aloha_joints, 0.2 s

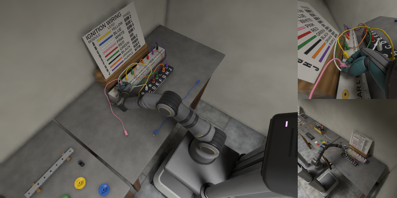R joints -7 52 2 83 85 -53 34, 672 -65 959, 91 -17 -38, -25 -95 -18, 1, tips 11 31 104, 13 50 105, 5 37 54. Torso joints 579. Base. Camera 136 379 1873, 31 -43 -85, -81 -59 1
[-0.118, 0.908, 0.043, 1.456, 1.491, -0.926, 0.601, 0.01, 0.011, 0.031, 0.104, 0.013, 0.050, 0.105, 0.005, 0.037, 0.054, 0.579, 0.000, 0.000, 0.000]

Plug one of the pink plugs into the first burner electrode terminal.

[-0.116, 0.897, 0.046, 1.459, 1.496, -0.925, 0.589, 0.10, 0.013, 0.023, 0.104, 0.013, 0.055, 0.105, 0.005, 0.037, 0.060, 0.579, 0.000, 0.000, 0.000]
